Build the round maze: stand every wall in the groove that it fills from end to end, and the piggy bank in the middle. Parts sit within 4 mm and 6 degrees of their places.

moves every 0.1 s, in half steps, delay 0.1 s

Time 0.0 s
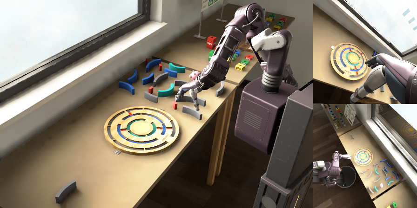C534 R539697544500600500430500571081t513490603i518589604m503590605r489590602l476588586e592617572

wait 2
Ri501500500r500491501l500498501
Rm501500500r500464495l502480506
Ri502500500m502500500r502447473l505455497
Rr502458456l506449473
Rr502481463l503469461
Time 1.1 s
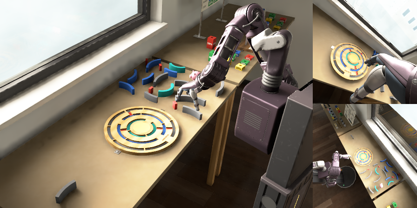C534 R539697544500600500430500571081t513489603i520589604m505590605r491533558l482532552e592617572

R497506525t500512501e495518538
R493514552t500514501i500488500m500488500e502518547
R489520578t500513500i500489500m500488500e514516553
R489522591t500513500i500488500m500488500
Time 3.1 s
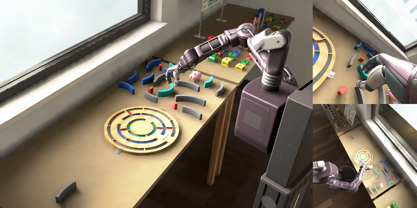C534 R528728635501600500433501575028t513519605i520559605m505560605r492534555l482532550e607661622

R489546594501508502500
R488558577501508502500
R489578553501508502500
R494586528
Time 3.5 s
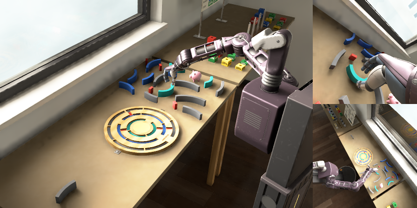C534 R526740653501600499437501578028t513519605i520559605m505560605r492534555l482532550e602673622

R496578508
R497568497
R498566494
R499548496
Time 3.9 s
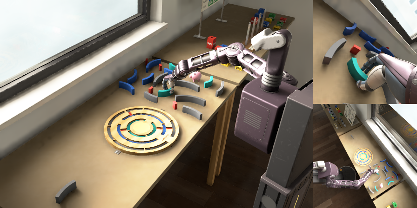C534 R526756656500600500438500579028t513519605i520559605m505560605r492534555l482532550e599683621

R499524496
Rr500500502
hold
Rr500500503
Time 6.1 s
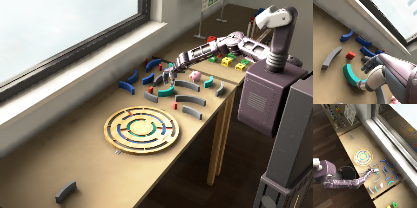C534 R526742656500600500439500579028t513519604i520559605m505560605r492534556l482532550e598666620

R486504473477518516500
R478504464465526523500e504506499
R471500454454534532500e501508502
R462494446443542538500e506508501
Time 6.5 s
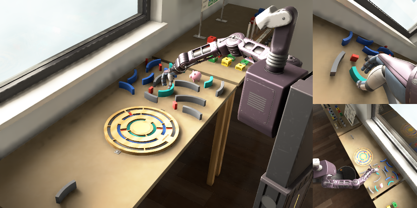C534 R521743649484597481451509586028t513519604i520559605m505560605r492534556l482532550e598668620

R456488443433552541500e508516501
R452476446423560544500e507520502
R447466453411570549500e511522501
R447454466402576551500e514522501
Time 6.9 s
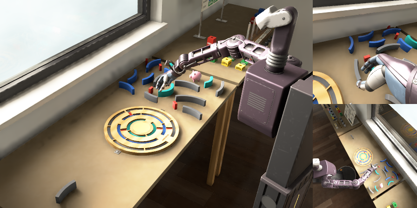C534 R510739638444567452478544587028t513519604i520559605m505560605r492534556l482532550e600671620

R451446481391582550500e514524501
R459440500382586549500e517526502
R468438521374592548500e517528502
R481446541366594547500e517528502
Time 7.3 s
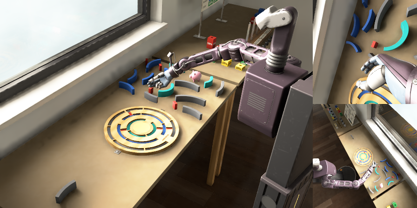C534 R499725636404504472493593537028t513519604i520559605m505560605r492534556l482532550e602676621

R496458555357594546500
R510474566354592546500
R522492569355592543500
R532510562358590540500
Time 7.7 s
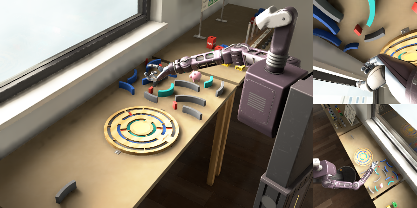C534 R499717652416484551457578454028t513519604i520559605m505560605r492534556l482532550e606681621

R535524549361586538500
R536534535367586536500
R538540521376584531500e498492501
R535542505385582526500e496484501
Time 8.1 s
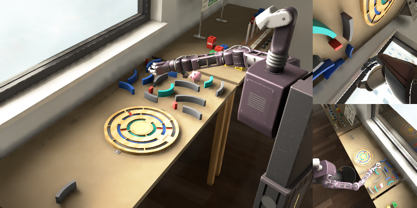C534 R508725663460539583411506454028t513519604i520559605m505560605r492534556l482532550e606682621

R533538496395582523500e488476502
R532534489407578519500e484474503
R533526486419576514500e484472503
R531522485431572510500e490474500
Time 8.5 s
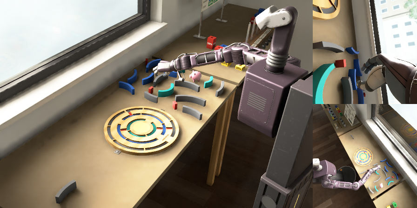C534 R516734662490587549404479518028t513519604i520559605m505560605r492534556l482532550e604677621

R530518483441566507500e487476500
R527512486453558505500e487476500
R523506487464550503500e492478499
R518504488473540501500e494486499
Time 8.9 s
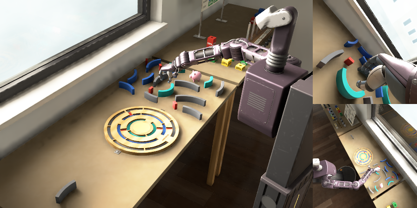C534 R523739658499599513424491565028t513519604i520559605m505560605r492534556l482532550e602672621

R515502490480530501500e497488500
R509502492487518500500e497494500
R505500496494508499500e497496500
R500498497
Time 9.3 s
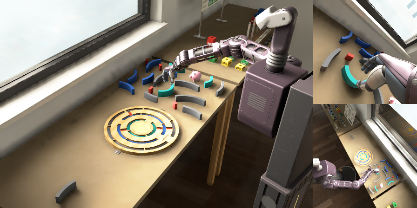C534 R526740656500600500438500579028t513519604i520559605m505560605r492534556l482532550e601671621

hold
hold
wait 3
R501498494
hold
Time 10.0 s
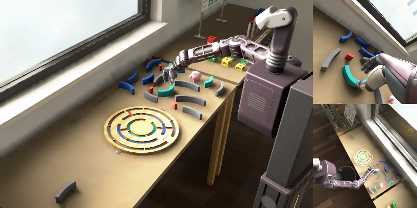C534 R526739656500600500438500579028t513519604i520559605m505560605r492534556l482532550e601670621

hold
R500502497
R500526497
R500548497
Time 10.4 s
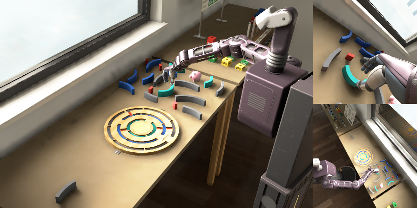C534 R526740656500600500438500579028t513519604i520559605m505560605r492534556l482532550e601672621

R500540497501502502500
R500520497
hold
hold
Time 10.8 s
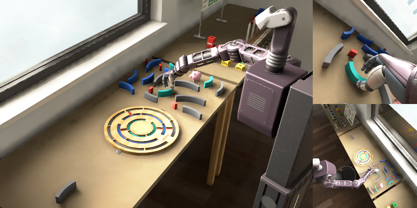C534 R526747656500600500439500579028t513519604i520559605m505560605r492534556l482532550e600675620

hold
R502520499t500505500i500495500m500495500
R503538497499500498500
R502532496t500505500i500495500m500495500
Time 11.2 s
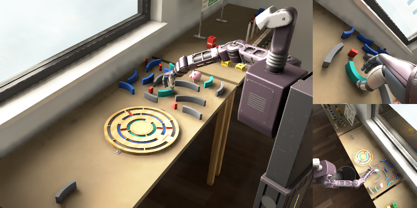C534 R526750656500600500439500579023t513521605i520557605m505557605r492534556l482532550e599678619

R500516497t500504500i500495500m500495500
R500506497t500504500i500495500m500495500
Rt500504500i500495500m500494500
R500500497i500495500m500494500
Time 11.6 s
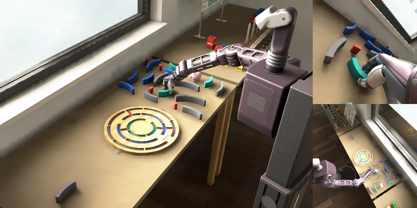C534 R526754655500600499439501579013t513526605i520551605m505551606r492534556l482532550e598680618

Rt500504499i500498499m500498499
Rt501511496i499497498m500497497r500500498l500501499
Rt501517494i499495497m500495496l501500498
Ri499494498r500500497l501500498
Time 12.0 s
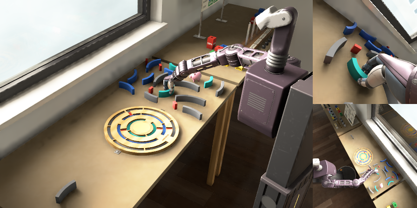C534 R526754655500600499439501579011t513527604i520550605m505550605r492534555l482533549e598680618

Rt501514495i499493498m499493497l502498499
Rr500500499
hold
Rl501499501
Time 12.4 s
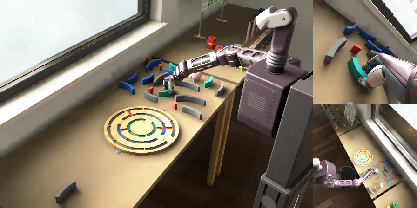C534 R526754655500600500439501579010t513528604i520550605m505550605r492534553l484530548e598680618

hold
Rl501499501
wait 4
R500496497
R500492497503500500500
R500486497
R500478497
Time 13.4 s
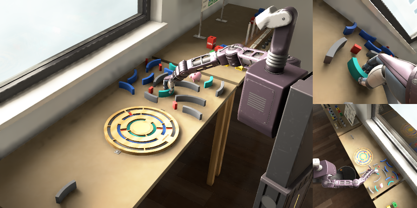C534 R526753655500600500439500579010t513528604i520550605m505550605r492534553l484530549e599679619

R500460497
R500446497e508466514
R500460497e509472508
Re504488502
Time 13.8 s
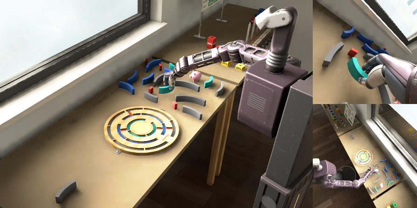C534 R526745656500600501439499579010t513528604i520550605m505551605r492534553l484530549e601674621

hold
hold
hold
R515466496500494500500
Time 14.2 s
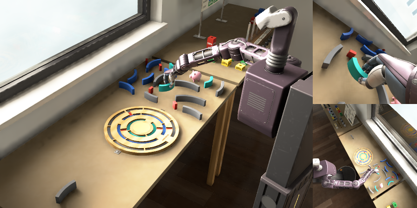C534 R526744655500600501439500579010t513528604i520550605m505551605r492534553l484530549e601673621

R532438495500486500500
R557444498500476500500
R576470495500468500500
R585484493500464503500e600476522
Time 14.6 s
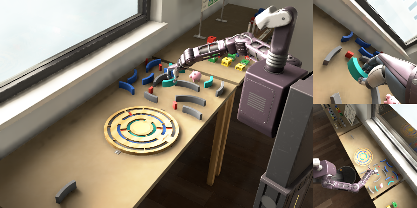C534 R535735655500600501430499571010t513528604i520550605m505551605r492534553l484530549e616666626

R586488492500462503500e597476515
R589490492500462500500
R589490492500462500500
R589492492500462500500
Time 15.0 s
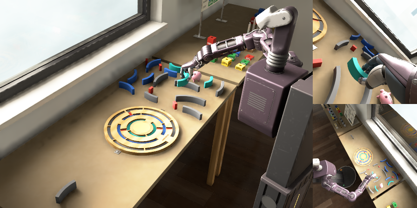C534 R553733654499600501413498550010t513528604i520550605m505551605r492534553l484530549e636662628

R589492492498462501500
R587494494498462501500
R589496495500460500500
R587498494500460500500
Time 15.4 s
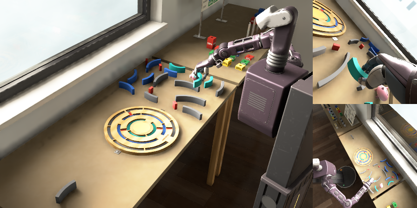C534 R571732653498600500403498524010t513528604i520550605m505551605r492534553l484530549e653662625

R587498494498462501500
R587498494498462501500
R587500494501462502500
R587502494501460502500
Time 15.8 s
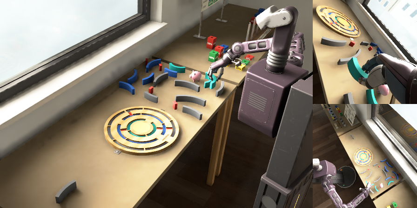C534 R589731652497600499400497497010t513528604i520550605m505551605r492534553l484530549e666665620

R587504494498460501500
R586504495498460501500
R586506495500462500500
R586508495500462500500
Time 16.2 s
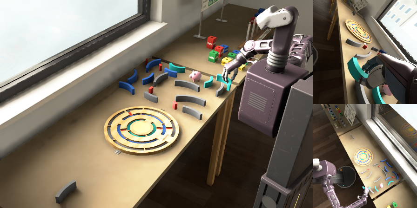C534 R608733651496600498405495470010t513528604i520550605m505551605r492534553l484530549e673666616

R586508495500462500500
R583508495500462500500
R580508494500464500500
R563508495499472498500
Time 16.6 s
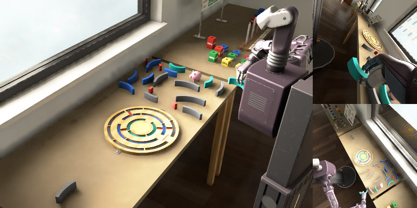C534 R626734650495600496417494445010t513528604i520550605m505551605r492534553l484530549e676666614

R540506496499482498500
R517502496
hold
R499498498
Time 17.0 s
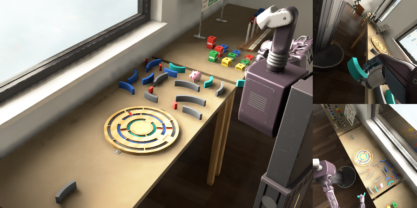C534 R633735649496600495423494436010t513528604i520550605m505551605r492534553l484530549e676666614

hold
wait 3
R497500500
hold
hold
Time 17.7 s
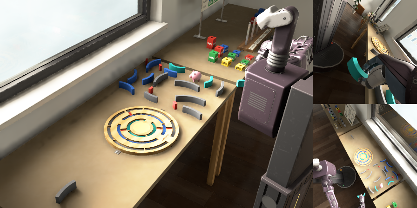C534 R633736650496600495423494436010t513528604i520550605m505551605r492534553l484530549e676666614

hold
B500500502
B500498506
B500496513
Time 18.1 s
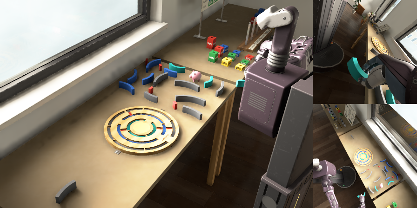C534 R632735650496600495423494436010t513528604i520550605m505551605r492534553l484530549e675666615

B499494520
B499492527
B500489534
B500487540
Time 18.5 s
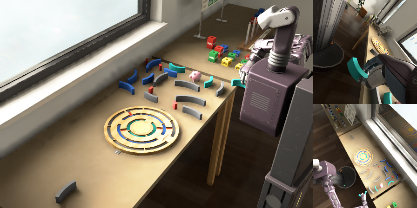C534 R624735653497600495429494430010t513528604i520550605m505551605r492534553l484530549e669666622

B499486545
B499485551
B500483556
B500481562
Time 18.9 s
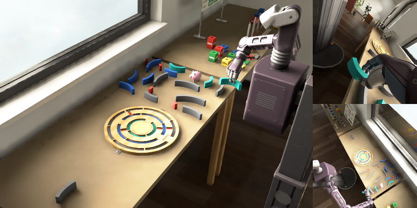C534 R606735657498600495441494420010t513528604i520550605m505551605r492534553l484530549e656666633

B499480566
B499479570
B500478574
B500477575
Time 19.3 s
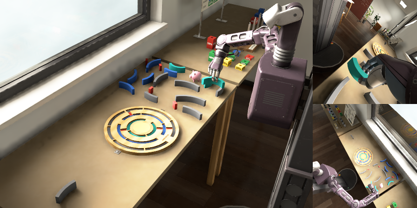C534 R582736659499600494459494409010t513528604i520550605m505551605r492534553l484530549e635666646

B500476579
B500475581
R500498498 B500475583
B500475583
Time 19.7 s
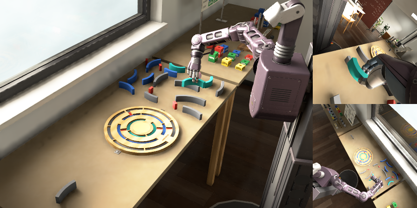C534 R554736654500600494482494402010t513528604i520550605m505551605r492534553l484530549e609666655

B500475584
B499475583
B499475582
B500475580
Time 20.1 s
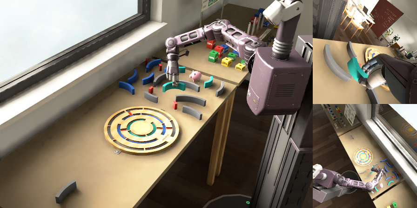C534 R526735642502600494508494400010t513528604i520550605m505551605r492534553l484530549e580666656

B500476577
B500477575
B500479571
B500480567
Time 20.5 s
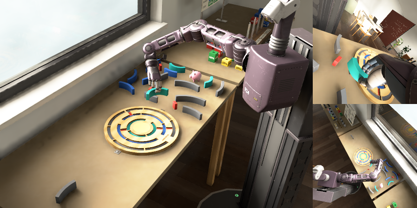C534 R505736625503600495531494405010t513528604i520550605m505551605r492534553l484530549e554666652

B499481564
B499482561
B499483555
B500485549
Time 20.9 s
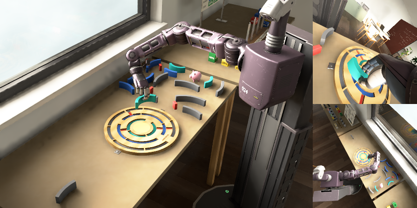C534 R492735609504600496548494412010t513528604i520550605m505551605r492534553l484530549e534666644

B500487543
B500489537
B499490531
B499493524
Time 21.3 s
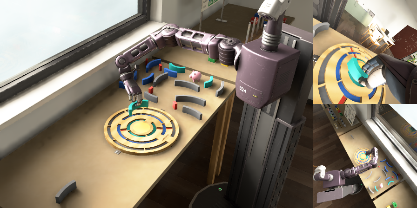C534 R484736597504600496558494418010t513528604i520550605m505551605r492534553l484530549e523666637

B499495517
B500497511
hold
hold
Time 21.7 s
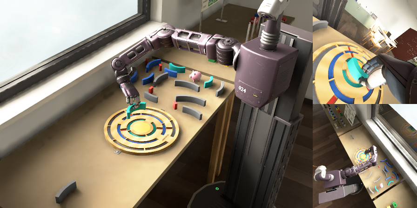C534 R483735593504600496561494421010t513528604i520550605m505551605r492534553l484530549e520666634

hold
R503500497
R503510492500498500500
R504520486500496500500
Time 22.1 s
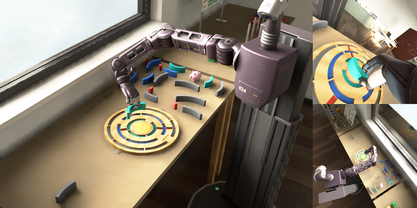C534 R483736593504600496561494421010t513528604i520550605m505551605r492534553l484530549e519666634

R504518489
R503510492
hold
hold
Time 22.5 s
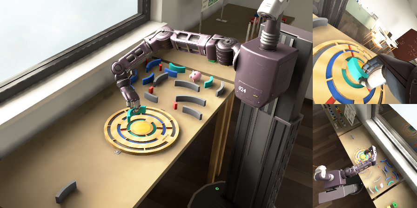C534 R483739591505600496562494422010t513528604i520550605m505551605r492534553l484530549e519667632

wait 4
R500504503498500501500
R498512504
R500532503498500501500
R500546500
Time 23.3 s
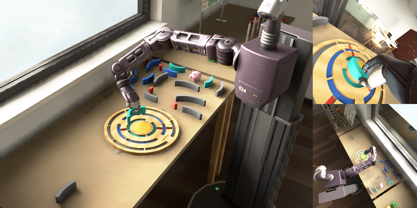C534 R483741592504600495562494422010t513528604i520550605m505551605r492534553l484530549e518669631

R500540497
R502526499
R502518499501500502500
R503516500
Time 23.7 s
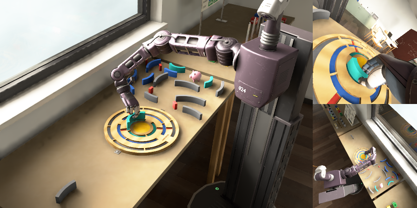C534 R483749592504600495562494422010t513528604i520550605m505551605r492534553l484530549e517672628

hold
R502504499
hold
hold
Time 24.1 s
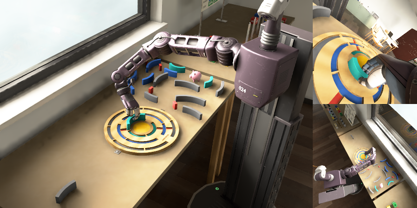C534 R483751592503600496562494422010t513528604i520550605m505551605r492534553l484530549e516672628

hold
R503500500t501507498i499496499m500496499l500500501
Rt501500500i500499500m500499500l500501500
Rt500498500i500502500m500502500l501500500
